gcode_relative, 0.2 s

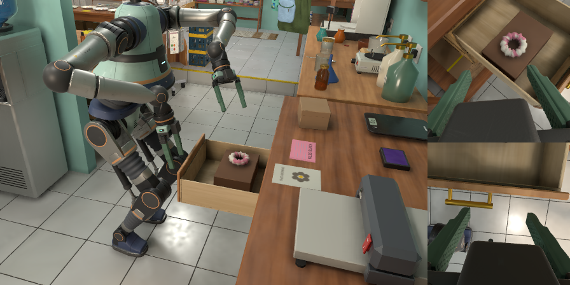R 330 -357 110, 25 1 -97, 1 -100 -1, 80. L 474 -128 231, 45 -46 -76, -71 -71 0, 80. Camera 700 -1313 746, -21 85 -49, 96 26 4

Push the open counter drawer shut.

T1 G91 G1 X8.1 Y-0.2 Z-3.1
T2 G91 G1 X0.0 Y-0.1 Z0.0
